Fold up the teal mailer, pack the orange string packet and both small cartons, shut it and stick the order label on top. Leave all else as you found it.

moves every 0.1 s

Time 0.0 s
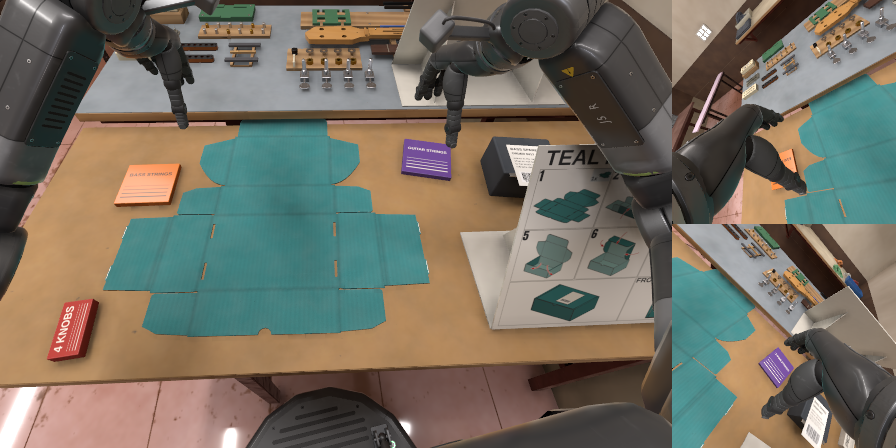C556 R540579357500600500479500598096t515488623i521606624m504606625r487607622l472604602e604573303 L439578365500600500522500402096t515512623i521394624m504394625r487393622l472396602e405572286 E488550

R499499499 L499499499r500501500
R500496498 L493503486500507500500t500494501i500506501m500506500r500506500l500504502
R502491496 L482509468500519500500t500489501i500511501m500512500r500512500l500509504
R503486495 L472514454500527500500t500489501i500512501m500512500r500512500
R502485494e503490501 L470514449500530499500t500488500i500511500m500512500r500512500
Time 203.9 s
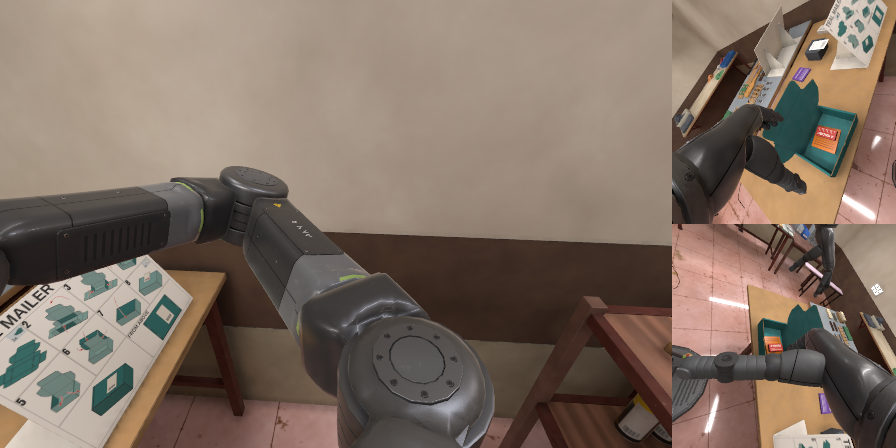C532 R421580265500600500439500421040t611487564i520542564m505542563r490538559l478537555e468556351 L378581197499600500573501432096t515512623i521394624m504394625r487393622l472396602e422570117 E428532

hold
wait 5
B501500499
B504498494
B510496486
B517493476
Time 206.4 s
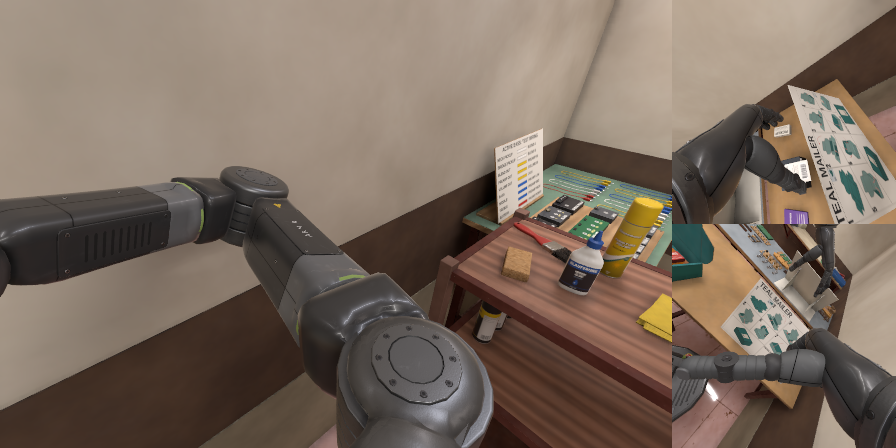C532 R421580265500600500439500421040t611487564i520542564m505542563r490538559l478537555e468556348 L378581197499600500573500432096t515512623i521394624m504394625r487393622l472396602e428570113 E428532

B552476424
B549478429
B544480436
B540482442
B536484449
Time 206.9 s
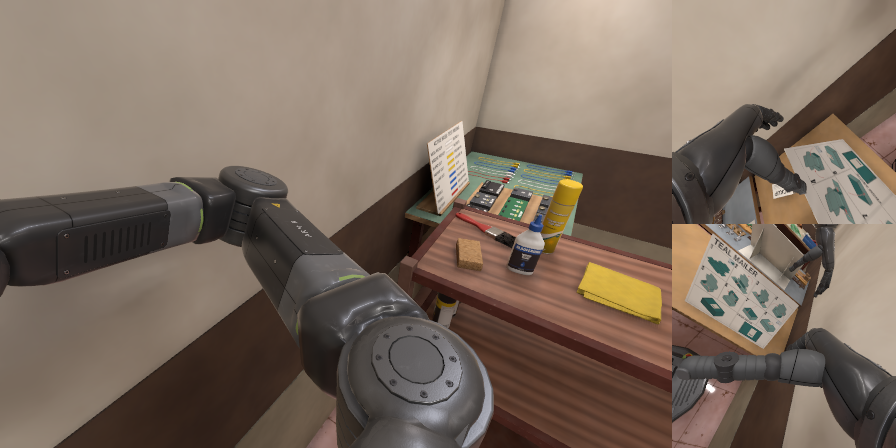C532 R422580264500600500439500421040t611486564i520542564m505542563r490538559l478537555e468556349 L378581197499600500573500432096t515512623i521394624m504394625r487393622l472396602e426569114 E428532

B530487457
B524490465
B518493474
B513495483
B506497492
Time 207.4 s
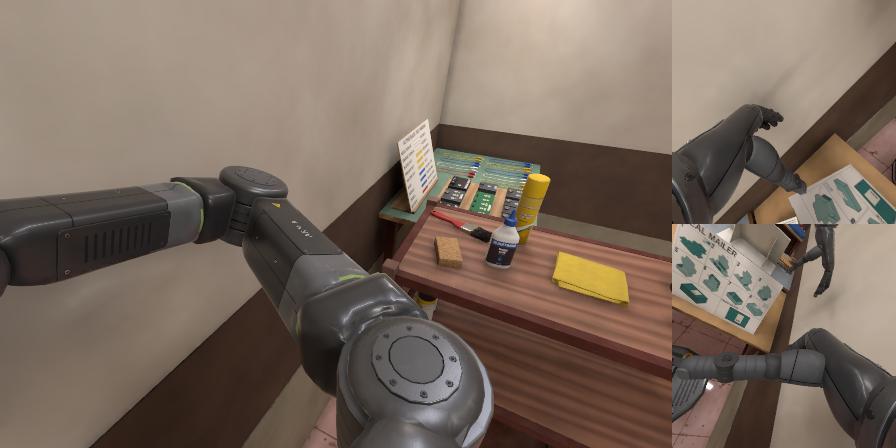C532 R422580264500600500439500421040t611486564i520542564m505542563r490538559l478537555e468556350 L378580197499600500573500432096t515512623i521394624m504394625r487393622l472396602e423569116 E428532

hold
hold
hold
hold
hold
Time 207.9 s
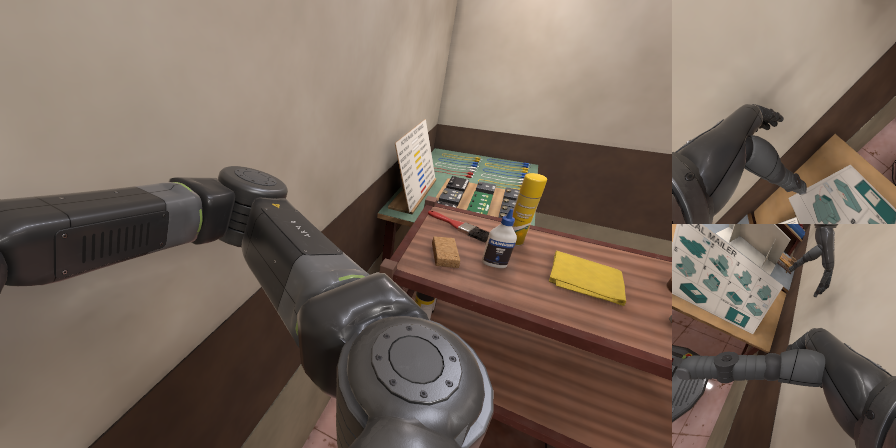C532 R421580265500600500439500421040t611486564i520542564m505542563r490538559l478537555e467556351 L378580197499600500574501432096t515512623i521394624m504394625r487393622l472396602e421570117 E428532

hold
hold
hold
hold
E501500
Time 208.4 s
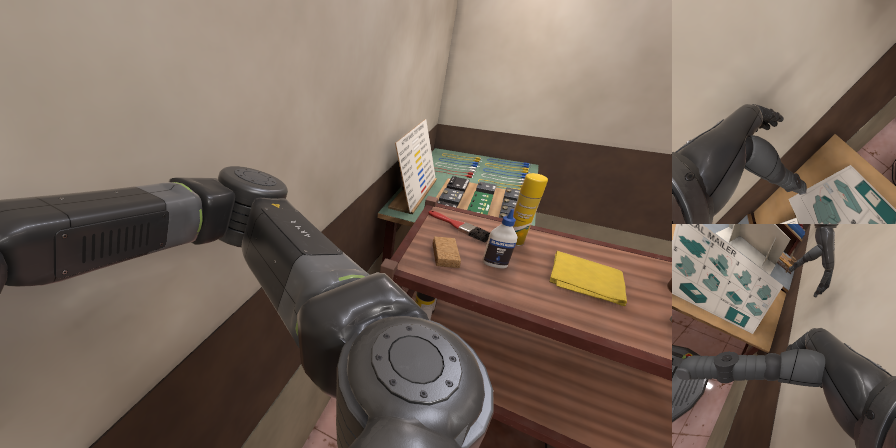C532 R421580265500600500439500421040t611486564i520542564m505542563r490538559l478537555e467556351 L378580197499600500573501432096t515512623i521394624m504394625r487393622l472396602e422570117 E428532

E510500
E529501
E554502
E581504
E607505
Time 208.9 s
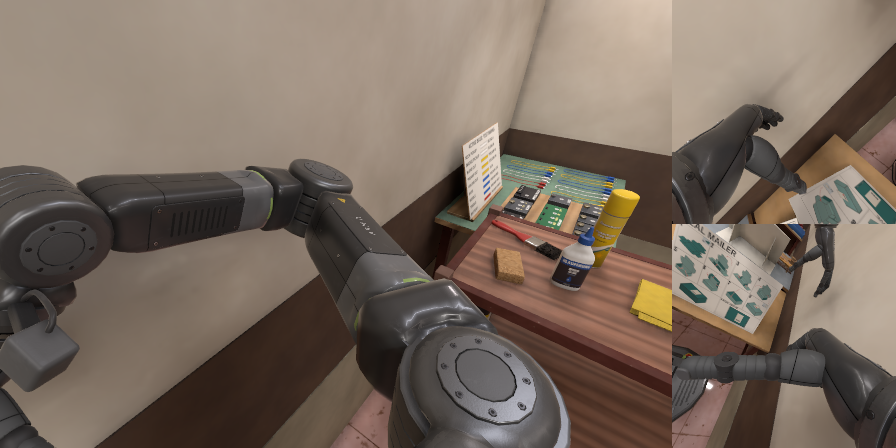C533 R429580278500600500425500433040t611486564i520542564m505542563r490538559l478537555e491556355 L374580220499600500560501420096t515512623i521394624m504394625r487393622l472396602e403569133 E439532

E630506
E650506
E664507
E674507
E681508
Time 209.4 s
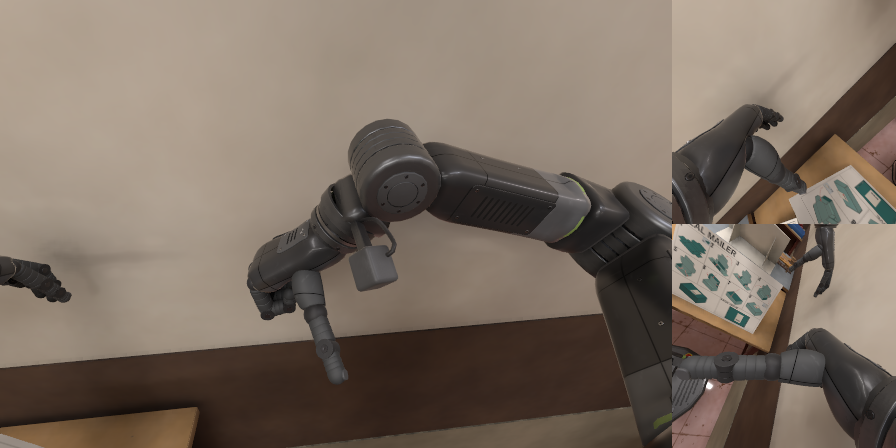C535 R493579314500600500401500514040t611486564i520542564m505542563r490538559l478537555e591555316 L413579318500600501477501403096t515512623i521394624m504394625r487393622l472396602e365568240 E489535

E682508
E677508
E666507
E651506
E632505
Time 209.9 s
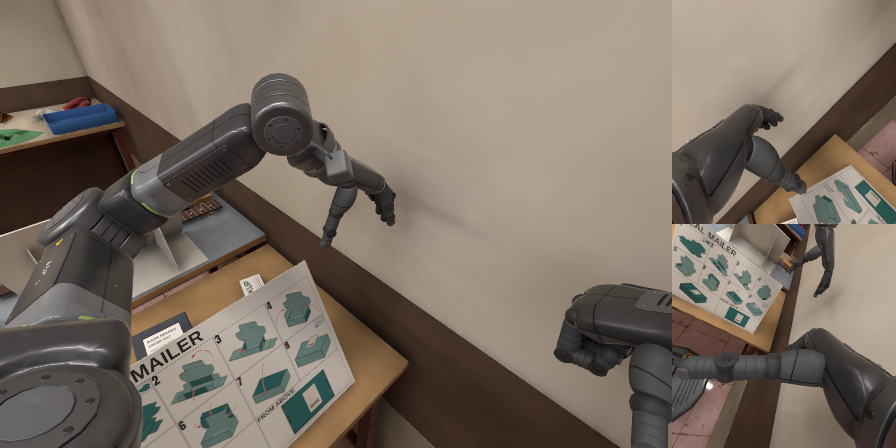C537 R563578286500600500450500586040t611486564i520542564m505542563r490538559l478537555e626554211 L517579351500600501410501457096t515512623i521394624m504394625r487393622l472396602e426568341 E540537

E610505
E585504
E556502
hold
hold
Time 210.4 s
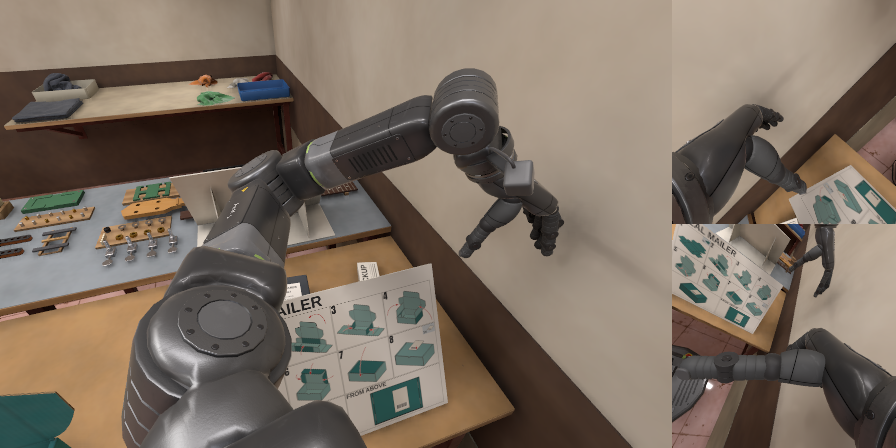C538 R580578259500600500485500599040t611486564i520542564m505542563r490538559l478537555e611554166 L561578336501600500400501493096t515512623i521394624m504394625r487393622l472396602e472567360 E561538

hold
hold
hold
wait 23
L487505520504500500500t500491501i500509501m500505500r500506500l500504502
L473512541507501500500m500511500r500511500l500508504
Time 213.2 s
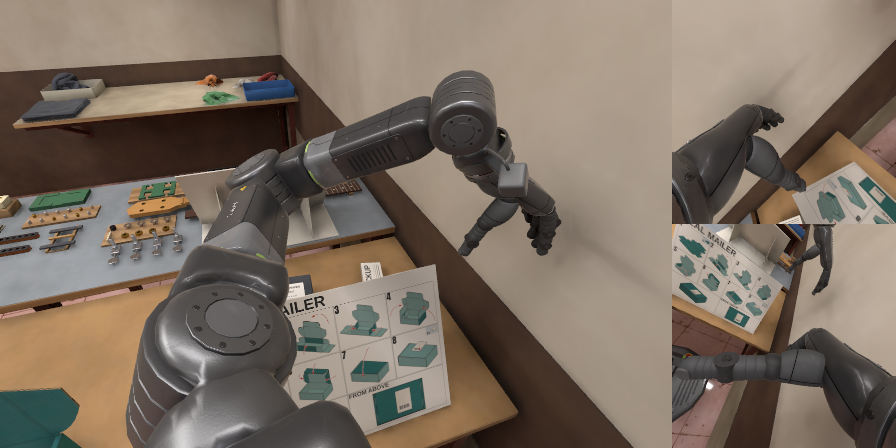C538 R580578258500600500485500599040t611486564i520542564m505542563r490538559l478537555e610554165 L558580342500600504400501494093t515507624i521400625m504397625r487397622l472399604e470567360 E562538

L465515553509501501500t500492501i500507501m500511500r500511500l500508504
L465514552509501501500t500496500i500505500m500505500r500504500
L466515553509501500500t500497500i500503500m500499500r500502500l500501500
L468516551508501500500t500492501i500504501m499500500r500501500l501500500
L470519551508501501500t500499500i501500500m500502500
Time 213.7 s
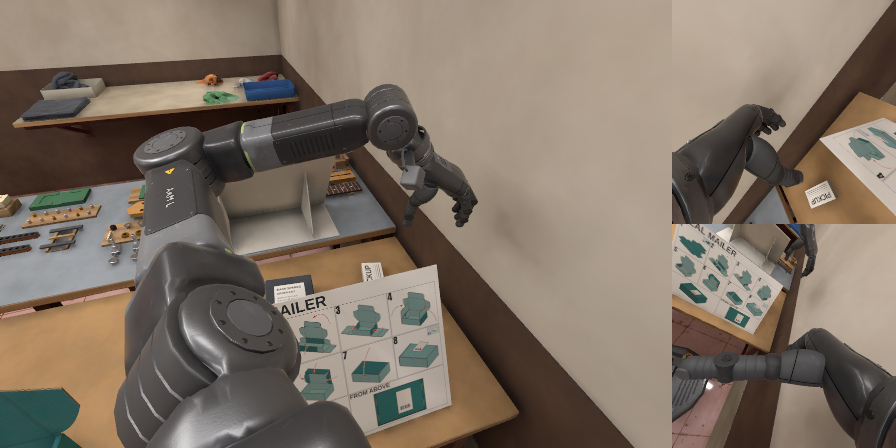C538 R580578258500600500485500599040t611486564i520542564m505542563r490538559l478537555e611554165 L541589370500598519400500496077t515498625i521407626m504404625r487405622l472404606e443555354 E562538

L473523550507501501500t500501500
L477531549506500500500i500499500l500501500
L480538547504500500500
L485543543
L488546541l500502501
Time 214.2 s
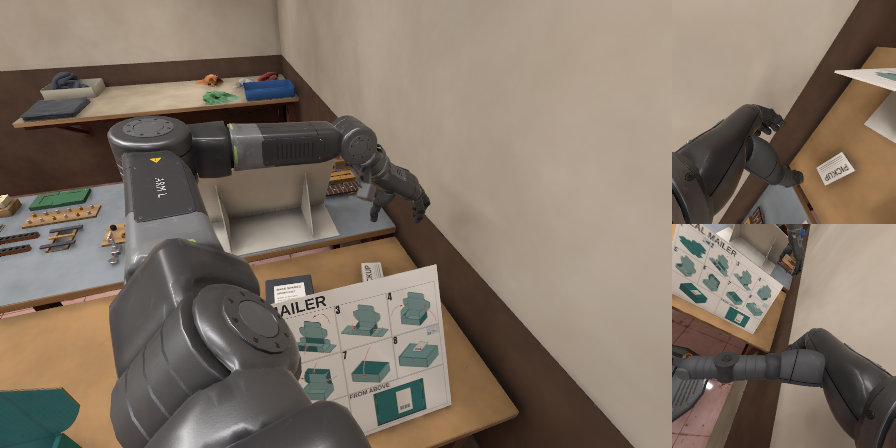C538 R580578258500600500485500599040t611486564i520542564m505542563r490538559l478537555e611554165 L531607394499597525400500497079t515500625i521406626m504406625r488405622l473405607e437550350 E562538

L490549538501500500500l500502501
L491551535
L493552527l500499500
L495553518l500499500
L497554508l500498499
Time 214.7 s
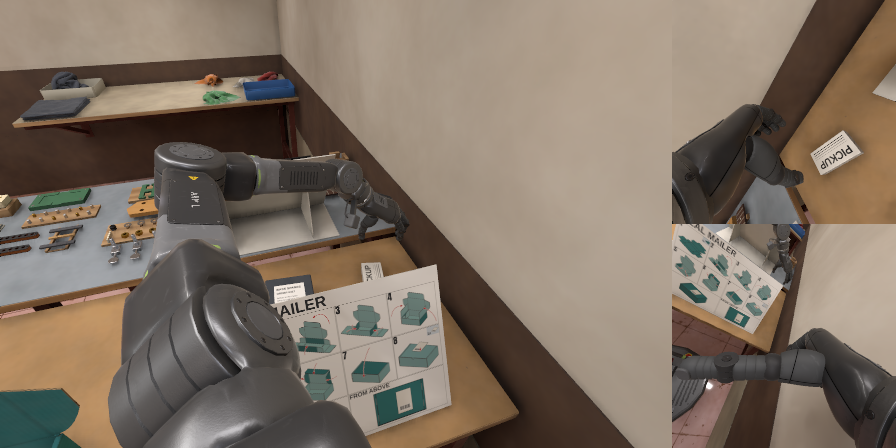C538 R580578258500600500485500599040t611486564i520542564m505542563r490538559l478537555e610554164 L526635409499597525400500497079t515500625i521406626m504406625r488405622l473405607e444560354 E562538

L499551502
L500532499
L500511498l499498499
hold
hold
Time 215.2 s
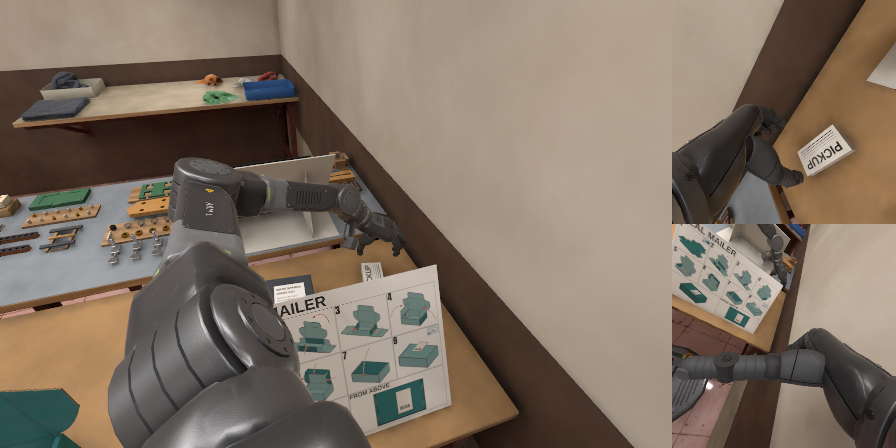C538 R580578258500600500485500599040t611486564i520542564m505542563r490538559l478537555e610554164 L526646409499597526400500497079t515500625i521406626m504406625r488405622l473408608e448567354 E562538

L500498499
L499509498
L497529496500498500500
L495544494e509518500
L496546496501498501500
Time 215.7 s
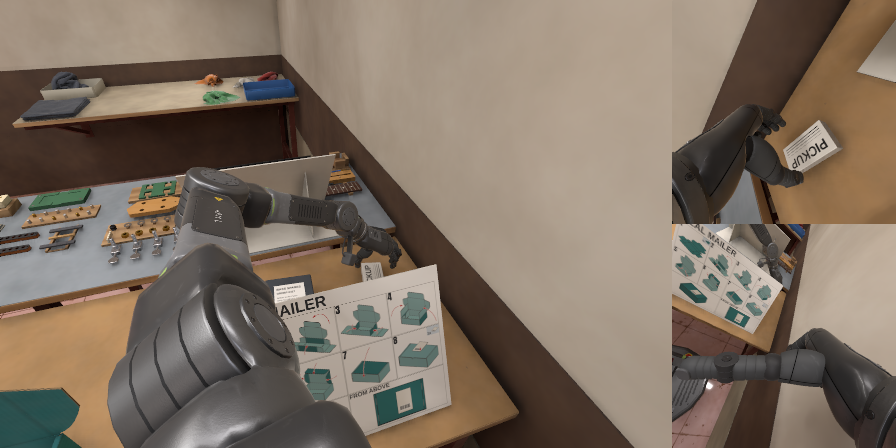C538 R580578258500600500485500599040t611486564i520542564m505542563r490538559l478537555e610553164 L525659408499597526400500495079t515500625i521406626m504406625r488405622l473408608e450571355 E562538

L498539498
L499531498
L500519498
L500508499
hold
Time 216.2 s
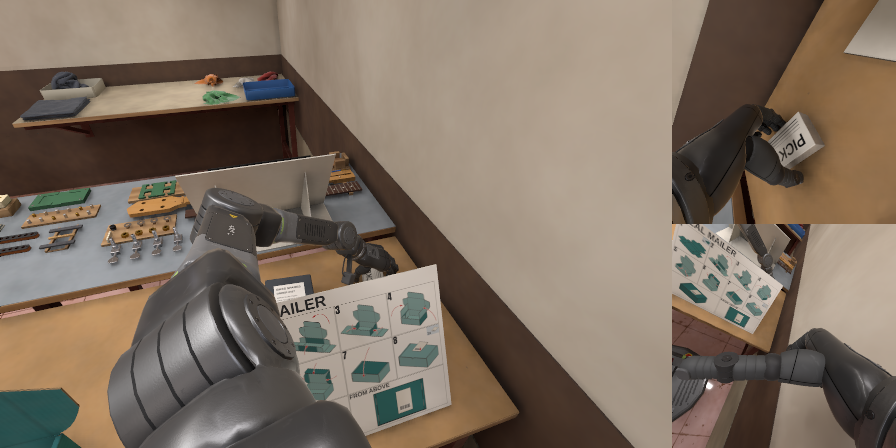C538 R580578258500600500485500599040t611486564i520542564m505542563r490538559l478537555e610553164 L525671408498596526400499494079t515500625i521406626m504406625r488405622l473408608e454580354 E562538

L500499499
hold
hold
hold
L501498499
hold
L501498499
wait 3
Lt500496500i500503500m500505500r500505500l499506501
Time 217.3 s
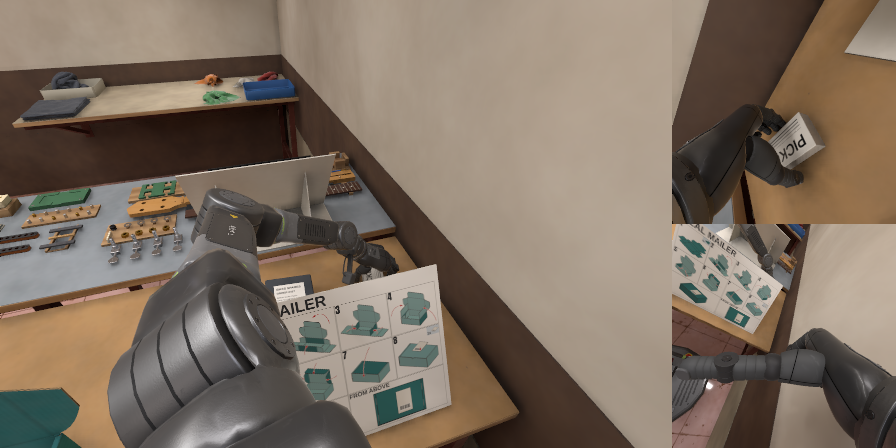C538 R580578258500600500485500599040t611486564i520542564m505542563r490538559l478537555e610553164 L525671408498596526400499494079t515500625i521406626m504406625r488405622l473408608e454580354 E562538

Ll499506501
Lt500496500m500505500r500505500l499504500
Lt500496500i500503500m500505500r500505500l499499499
Lt500496500m500505500r500505500l499497498
Lt500496500i500503500m500505500r500505500l499495498
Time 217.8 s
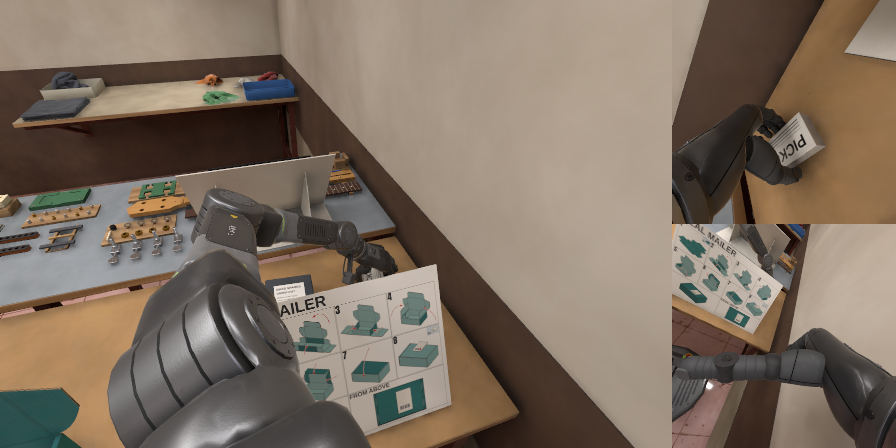C538 R580578258500600500485500599040t611486564i520542564m505542563r490538559l478537555e610553164 L525671408498596526400499494066t515494625i521411626m504414625r488414622l473418611e454580354 E562538

Lt500496500i500503500m500505500r500505500l499492498
Lt500496500m500505500r500505500
Lt500496500i500503500m500505500r500505500
Lt500496500i500503500m499500500r500505500
Lt500501500i500503500m500499500r500500499
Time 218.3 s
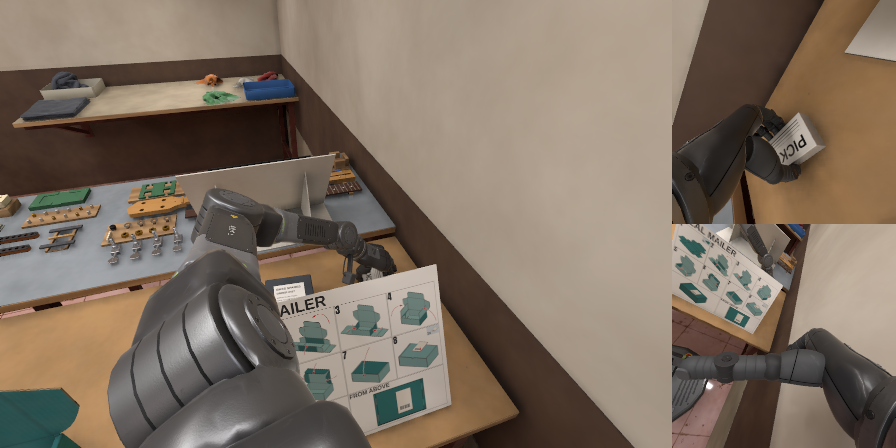C538 R580578258500600500485500599040t611486564i520542564m505542563r490538559l478537555e610553164 L525671408498596526400499494058t515490625i521415626m504419626r488420622l472410609e454580354 E562538

Li500503500r500499500
Li500504500
hold
Li500504500
Li500505500
Lt500498500i500501500m500501500
Lt500493499i500502499m500502499r500501500
Lt500488499i500504499m500503499
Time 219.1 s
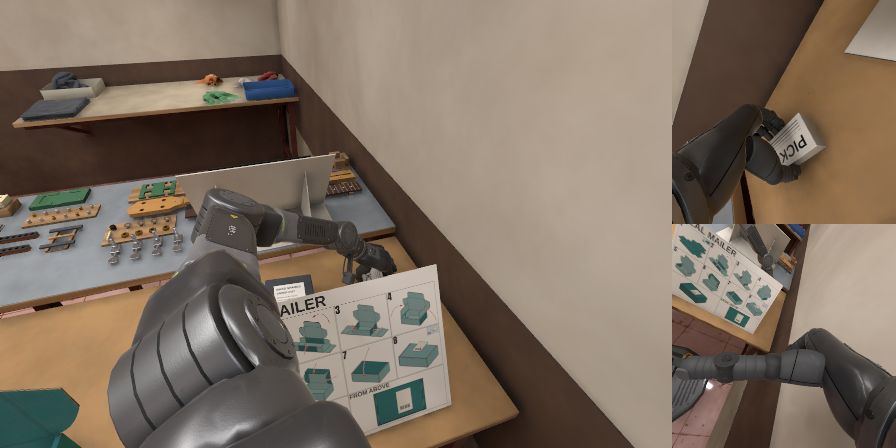C538 R580578258500600500485500599040t611486564i520542564m505542563r490538559l478537555e610553164 L525671408498596526400499494054t515489624i521420625m504419625r487419622l472410609e454580354 E562538

Lt500488499i500505499m500503499r500502500
Lt500488499i500508499m500505499
hold
hold
Lm500504500
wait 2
L500487499
L500474499
L500455500
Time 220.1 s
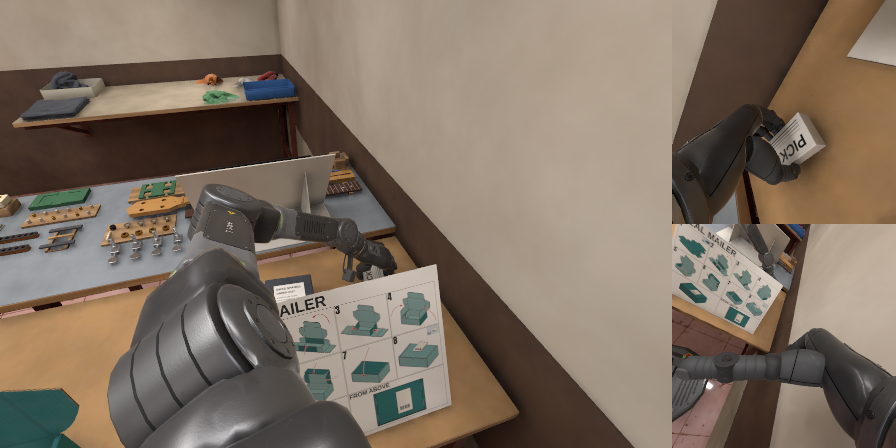C538 R580578258500600500485500599040t611486564i520542564m505542563r490538559l478537555e610553164 L525667408498596526400499494053t515489624i521421625m504420625r487420622l472410609e453577354 E562538

L500443498
L500436499
L501437498
L501436498
L501437497
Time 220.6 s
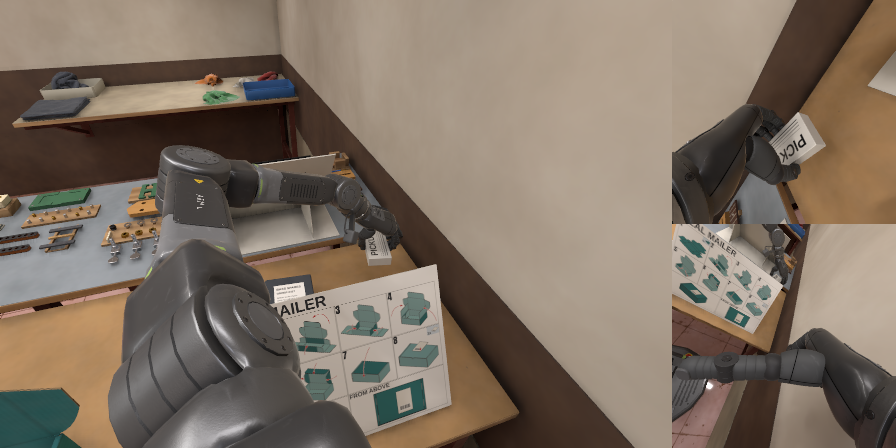C538 R580578258500600500485500599040t611486564i520542564m505542563r490538559l478537555e610553164 L525637408498596527400499494053t515489624i521421625m504420625r487420622l472410609e444560354 E562538

L502438492
L504438485
L506439477
L508440471
L509443467
